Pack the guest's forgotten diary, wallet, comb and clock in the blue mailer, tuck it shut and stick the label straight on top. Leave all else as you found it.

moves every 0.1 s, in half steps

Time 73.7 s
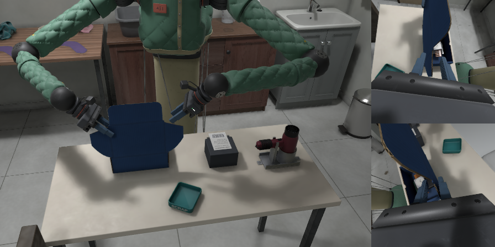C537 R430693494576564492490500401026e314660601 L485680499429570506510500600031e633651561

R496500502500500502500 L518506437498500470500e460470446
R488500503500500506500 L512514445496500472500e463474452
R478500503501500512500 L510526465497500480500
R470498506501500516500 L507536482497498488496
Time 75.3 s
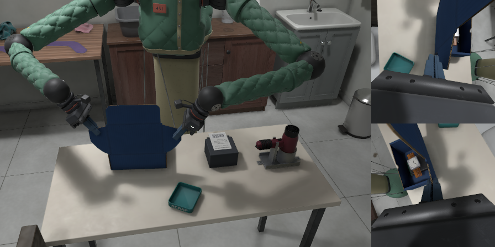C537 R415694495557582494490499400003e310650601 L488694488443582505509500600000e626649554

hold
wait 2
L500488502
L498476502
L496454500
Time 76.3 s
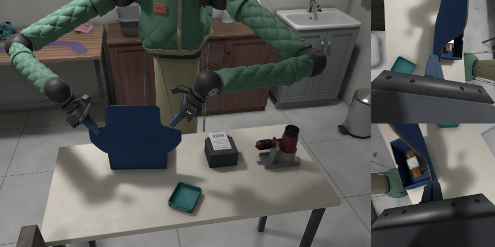C537 R415694495557582494490499400002e310650602 L484677488443582504508501600000e625643549

L424436507498488500500e445480449
Re507500486 L402458508498488500500
L396474507498488500500
L394490509498492500500
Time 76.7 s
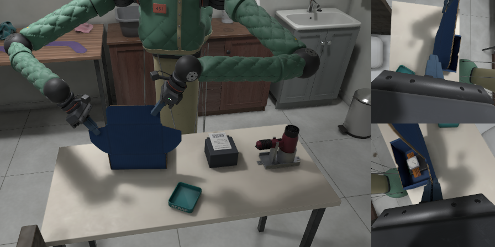C537 R415694495557582494490499400002e309650601 L466667489443582499500502600000e612641539

L392496507498494502500
L396500507
L396502507
L410502508
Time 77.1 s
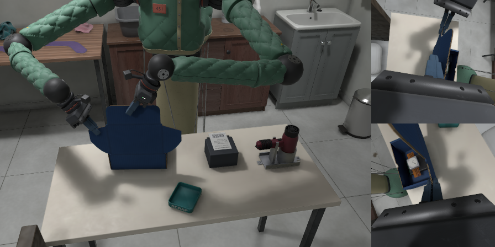C537 R415694495557582494490499400002e309649601 L443668490442582497498502600000e594643530

L431502510
L457502525
L484502537
L499504546
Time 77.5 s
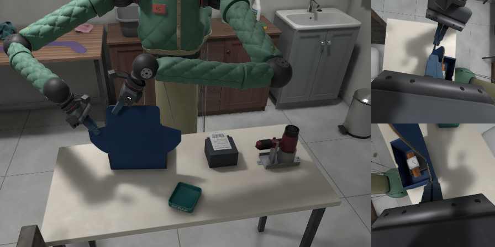C537 R415694495557582494490499400002e309649601 L433669494443582496497502600000e586644528

L501506548
R502498502502500500500 L501512546
L499516544
L502518536
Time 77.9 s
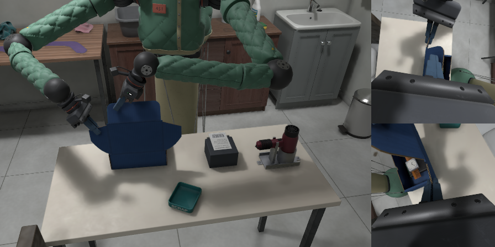C537 R416694496557582494492499400003e309650601 L432671503442582496497503600000e586647529

L504516528
hold
hold
hold
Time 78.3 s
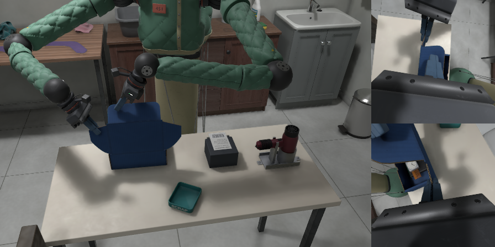C537 R415694496557582495492499400003e309650601 L432674506442581496497503600000e587648530

L502502506498502498500
L503506508494502498500
L505514510488500499500
L505522510484500499500
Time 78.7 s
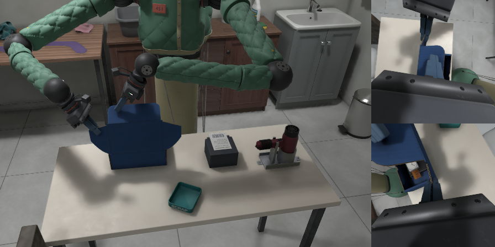C537 R415694496557582495492499400003e309650601 L432676507443581491497510600000e587649530

L506532508478500499500
L508536503476500500500
L508536497476500498500e505514508
L506532496480500497500e500508504
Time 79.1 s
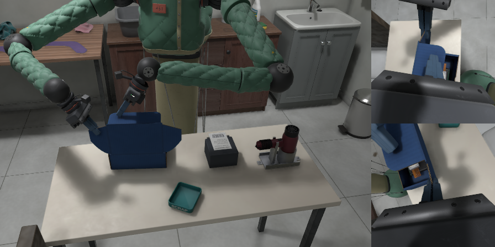C537 R415694495557582494491499400002e309650601 L433682507443579477497526597000e589652532

L504522496484500499500e498510504
L504514498490500499500
L504508500
hold
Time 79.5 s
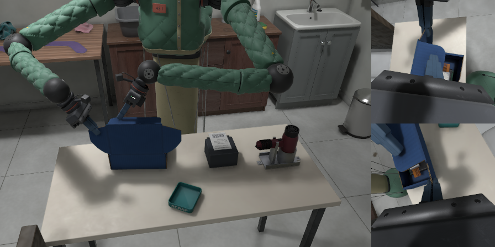C537 R415694495557582494491499400002e309649601 L433685506443578473498532595000e589653532

L502496502502500500500
L502490502506500500500
L502480502514500501500
L502472500520500501500
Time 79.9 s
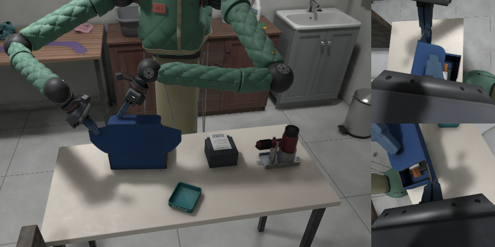C537 R415694495557582494490499400002e309649601 L433682507443579478497525597000e589652532

L504462494526500500500
L503456488530500500500
L507450480528500500500
L517452477520500501510
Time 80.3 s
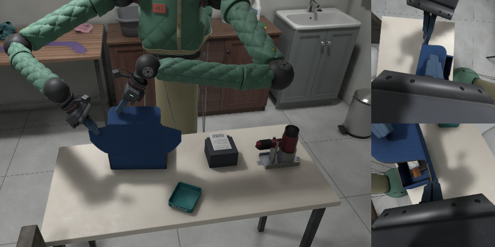C537 R415694495557582494490500400002e309649601 L434674503443582494497506600000e588647530

L538450471512500501506
L562452472504500502510
L587468478
L602490490500500500516
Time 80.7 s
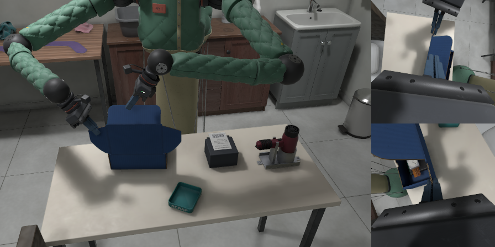C537 R415694495557582494490500400002e309649601 L448667498442582496497503600012e597643532

L608504497e583494541
L608506497500500500508e583492545
L606506497e579494549
L604510497500500500505e573496551
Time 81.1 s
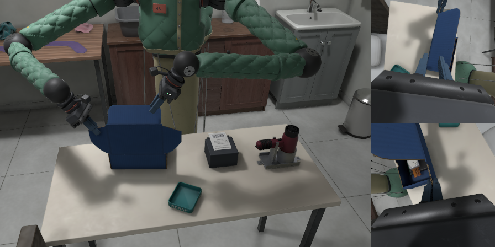C537 R415694495557582494491500400002e309649601 L469668497442582496497503600031e616641542

L596526498
L580542501
L558554500
L538556500500502500503
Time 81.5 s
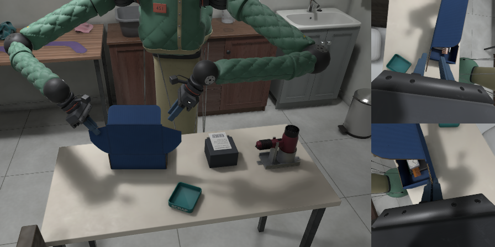C537 R415694495557582494490500400002e309649601 L484678497442582496497503600034e629642552

L522546501
L510528501
L504510502
hold
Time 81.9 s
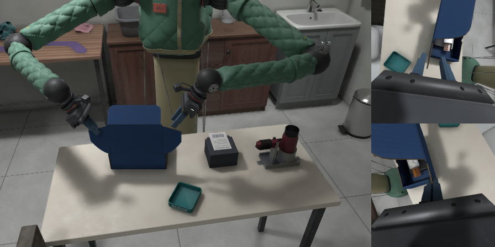C537 R415694495557582495491500400002e309649601 L486683496442582497498503600034e631644555

hold
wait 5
L500508502500500500497
L500520500
L500536496502502500495
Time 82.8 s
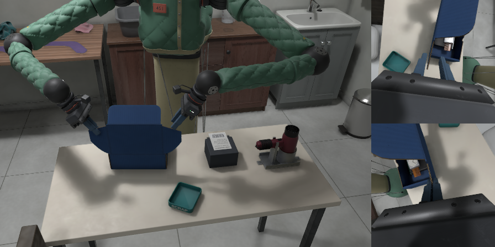C537 R415694495557582494491500400002e309649601 L486686496442582497498502600028e630645555

L500544494502504500495
L500542496
L500528498
L502514500
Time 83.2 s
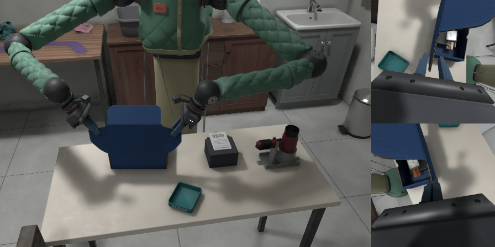C537 R415694495557582495491500400002e309649601 L486694495442582499500501600026e629649556

L502502500500500498500
L502498502
L502496502500500500474
hold
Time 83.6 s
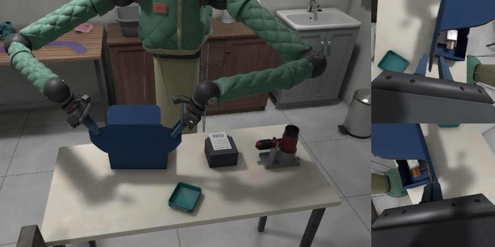C537 R415694495557582494491500400002e309649601 L486694495443582499500501600024e629649556

hold
hold
hold
hold
R502498504500506500500 L500496504500494500500
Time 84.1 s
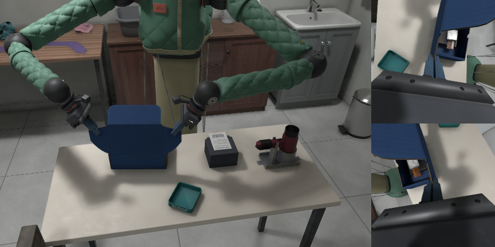C537 R415694495557582494490500400002e309649601 L486694495443582499500501600002e629649556

R502498506500514500500 L498496506500488500500
R503498508500524500500 L499496512500476500500e502500502
R505498510500530500500 L499498516498468500500
R505498512500534500500 L497498516498464500500
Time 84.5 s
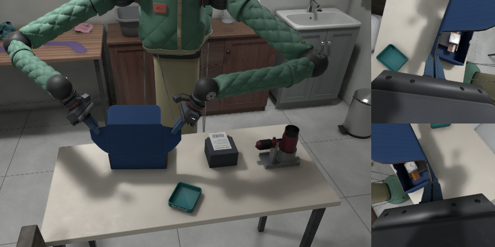C537 R415694497555582484474499404002e307649605 L486694497444582488482501598002e631648557

R505498512500536500500 L497498516500462500500
R507498512502538500500 L495498514500460500500
R507498512502536500500 L495498512500460500500
R507498512500536500500 L493498514500460500500
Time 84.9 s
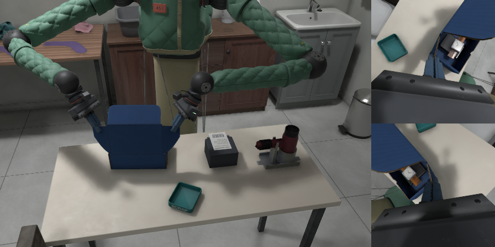C537 R416694499550582471449500414002e305648609 L485694499449582473455501589002e631652559

R507498510500536500500 L493498512500462500500
R509498509502538500500 L493498514500462500500
R509498509502538500500 L493498512500462500500e473526490
R511498509500536500500 L491498513500462500500
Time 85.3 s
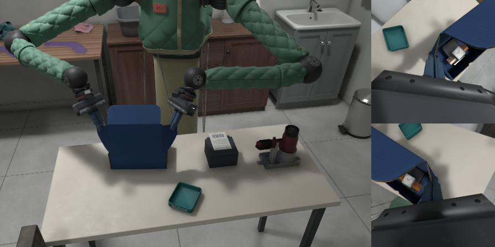C537 R417694500540582459428500430002e305650611 L483694502458582461433501574002e627657559

R508498507500536500500 L491498511500462500500
R511498509500536500500 L491498511500462500500
R510498507500536500500 L491498509500462500500
R510498507500536500500 L489498511500460500500
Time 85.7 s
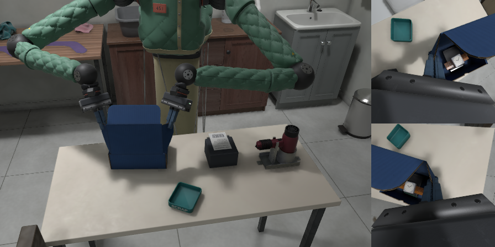C537 R419694502528581449413500451002e307654611 L481694503470582451415501553002e621664557

R510498505502536500500e523526477 L489498509500462500500
R512498507500536500500 L488500507500462500500
R512498505500536500500 L488500507500462500500e447528479
R512498505500534500500 L488500507500462500500
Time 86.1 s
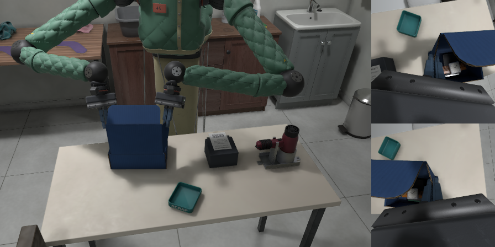C537 R421694503514581444403500475002e311660608 L478694505485581444404501527002e610671554

R512498503500532500500 L488498505502466500500
R510498503500526500500 L492498505502474500500e459512483
R508498503500518498513 L496498504500482500513e473496482
L498498504500490500500
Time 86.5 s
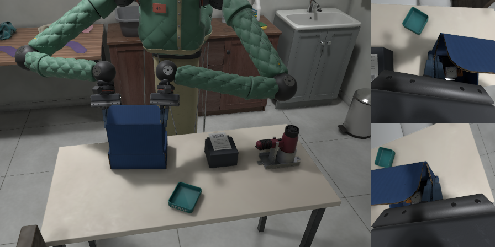C537 R422694503505581442400501492004e316665604 L476694505495581442400500510008e602674551

R502498502500502500500
hold
R504496502500500500504 L502496502500500500505
R508498505500494500500 L498496502500506500500
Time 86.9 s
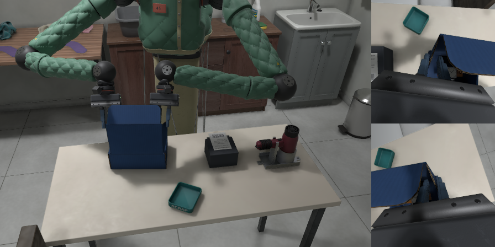C537 R422694503505582442400501492020e316665604 L476694505495581442400501510020e602673550

R512498507500486500511 L492498505500514500511
R519498511498476500500 L486498507498524500500
R523498513496468498510 L483498509496532502510
R521498515496464498500 L485498509496538502500
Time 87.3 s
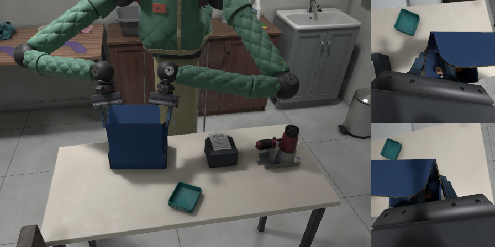C537 R426694505516581443404501473042e314663606 L473694506484581443404501528042e604672550

R517498513494464498507 L491498511494538502507
R513496511494462498500e479474513 L493498508494538504500e539476510
R511496509494462496504e477470516 L495498510494538504504e541474509
R507496510494462494500 L499498510492540505500e543474513
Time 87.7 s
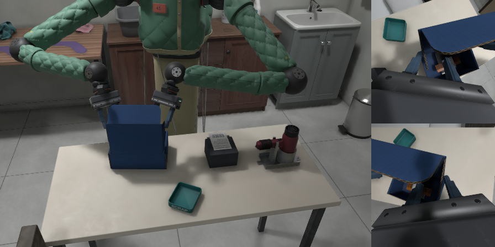C537 R427695507532578446414500449054e309658610 L471694508467578446415501553054e612667553

R505498510494462494503 L501498510492538507500e543476517
R501498510494462494500 L503498510494538506500
R501498508494462494500 L505498508494538506500
R499500508493462492500 L506498506493538508500
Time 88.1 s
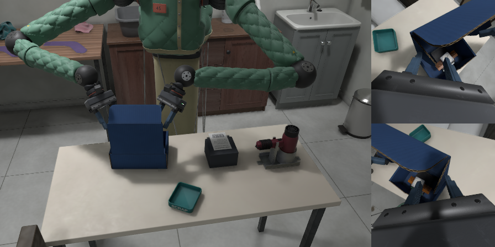C537 R427695508549574453431500428057e304652615 L472695509451574454432501574054e622662556

R496498506493462492500 L508498505493538508503
R494498504493462492500 L510498505495538508500
R496498504493462492500 L510500503495538510500e534454506
R494498504493464490500 L508500503497538510500e528452500
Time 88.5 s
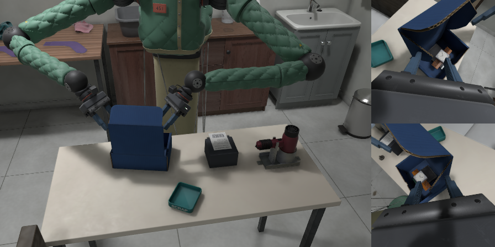C537 R426695509564569465452500412057e302647617 L473695510435568466454501589057e630654560

R492498505495464490500 L510498503497538510500
R494498504497462492500 L510498503499538508500
R494498504498460494500 L512498503498540506500
R494498502498460496500 L510496501498540502500
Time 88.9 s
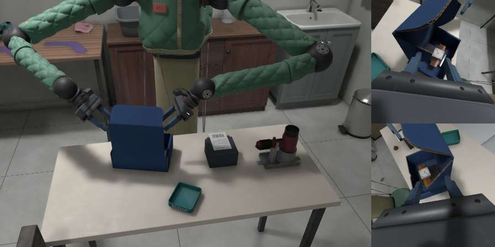C537 R423695509575564482477500403057e302648616 L475695510425564485480501598057e635644559

R494498500500462498497 L510498501498538500497
R496498500500462500500e523514456 L510498499500538500500e489478479
R494496500500462502496 L512498499500540500496e485492481
R494494498500462502500 L510494499500538500500e481506483
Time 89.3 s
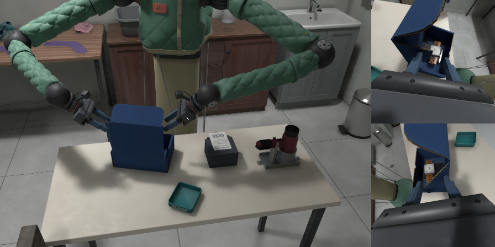C537 R421695509577564503504500400053e305649611 L478695509424564505507501600053e635638556

R496496498500464500490 L508496499500534500486e477516483
R498498496500472500500 L504496494500524500500e477516483
R499498492500484500486 L499496490500514500486
R503498490498492502500 L497496488
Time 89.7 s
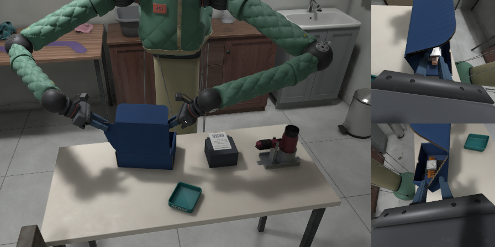C537 R420695507576564515520500402030e308651604 L478695507425564516521501598024e632640554

R505498490498496502497 L497498488
R506500494 L498498494500500500500
hold
hold
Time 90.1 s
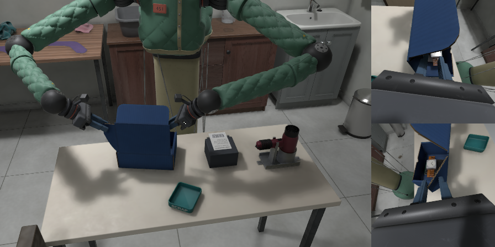C537 R421695505575564516521499402028e310652602 L478695505425564516521501598024e631640553

R504498502500502500496 L500498502500500500496
hold
hold
R502498502
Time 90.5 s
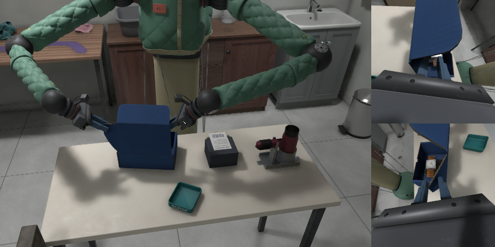C537 R421695505575564516521500402026e310652602 L478695505425564516521501598020e631640553

hold
R502498502500504500500 L500498504500494500500
R504498502500512500500 L500498504500488500500
R504498504500520500500 L500498502500480500500
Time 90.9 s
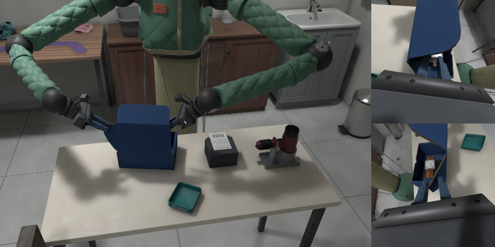C537 R421695505576564511515500401025e309652604 L478695506424564512516500599020e632640554

R504498504500526500500 L498498502498472500500
R504498504500530500500 L498498502498466500500
R504498502500530500506 L498498502500466500505
R502496498500526500500 L500498500500472500500e500492498
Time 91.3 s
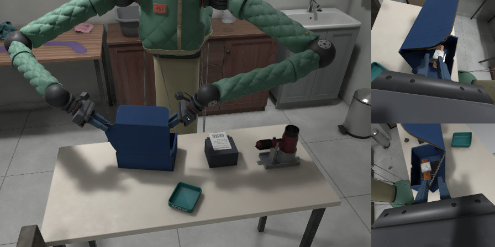C537 R422695505577564496495500400025e306650609 L477695505424564494493501600025e634637556

R502498494500520500520 L500498496500480502523
R499498490500514500500 L501496490500490502500
R501498488500508500517 L503498484500496500518
R499496484 L505498482
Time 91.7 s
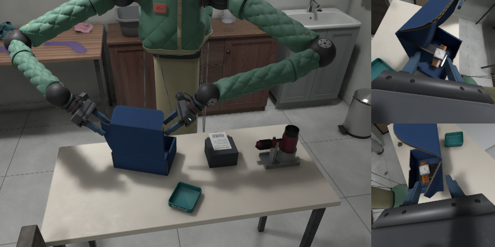C537 R421695503576564489486500401062e305649611 L477695503424564489486501599061e635637556

R499496484500500500514 L505498482500500500515
R499498484 L503496484
R499498486 L503496486
R499496492 L503496492
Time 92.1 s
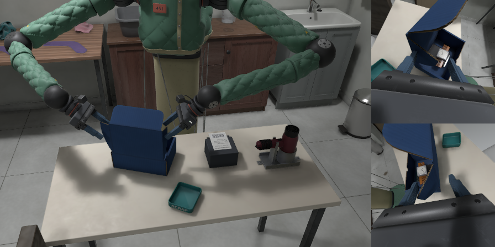C537 R421695499576564490486500401076e306650609 L478695499424564489486501599076e634637555

L502498498
hold
hold
R492488505
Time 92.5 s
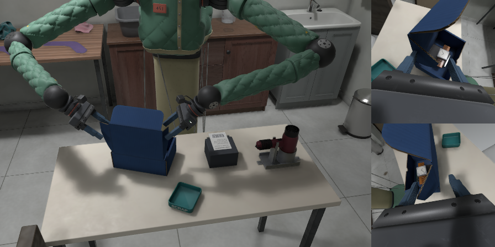C537 R421695499576564490486500401076e306650608 L478695499424564489486501599076e634637555

R480476507
R462460508
R452452507498502502500 L500496504
R451468485498510502500
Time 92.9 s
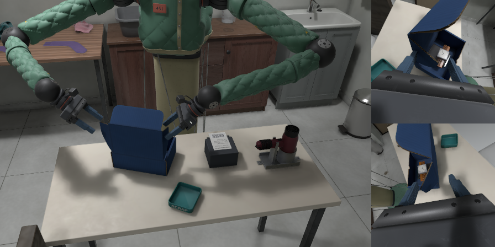C537 R413687500576564488485499401076e303646612 L478695499424564489486501599076e634637555

R458496463500516502500
R480530465500512500500
R501550482500506500500e517524481
R516546503e513520485
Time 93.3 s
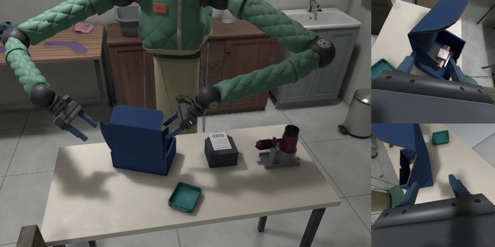C537 R409694494575564483478500402076e303647612 L478695499424564489486500599076e634637555

R521526515 Le492500493
R528508524
R532500526
R536498524
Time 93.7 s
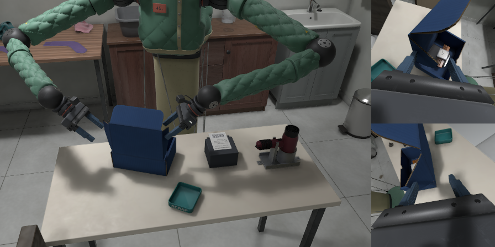C537 R414697498574565483478500403076e303648613 L478695499424564489486501599076e634636555

R535498518500500500491
R539496512500498500500
R540496505500496500483
R542496499500494500500
